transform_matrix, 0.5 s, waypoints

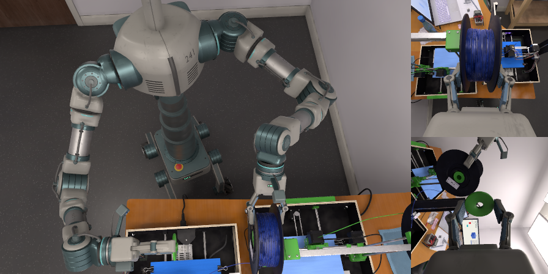R 580 -180 1233, 34 94 0, 2 0 100, 59. L 603 65 1190, 65 -29 -70, -40 -92 0, 62. Base. Camera 676 -129 2009, -39 16 -91, 39 92 -1
right matrix: -0.939 0.023 0.344 0.580 0.344 -0.005 0.939 -0.180 0.023 1.000 -0.004 1.233; gripper: 0.059
left matrix: 0.647 -0.399 0.649 0.603 -0.278 -0.917 -0.286 0.065 0.710 0.005 -0.705 1.190; gripper: 0.062
base: 0.000 0.000 0.000

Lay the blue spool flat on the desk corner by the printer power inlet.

right matrix: -0.939 0.022 0.344 0.578 0.344 -0.003 0.939 -0.180 0.022 1.000 -0.005 1.234; gripper: 0.051
left matrix: 0.627 -0.464 0.626 0.593 -0.325 -0.886 -0.331 0.053 0.708 0.004 -0.706 1.193; gripper: 0.052
